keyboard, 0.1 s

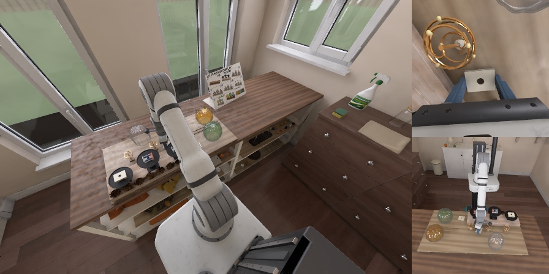R -276 765 597, 0 100 1, -21 -1 98, 57. Base. Head -40 49. Camera 791, 0 76 66, 100 0 0

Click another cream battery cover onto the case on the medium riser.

> r12 x12
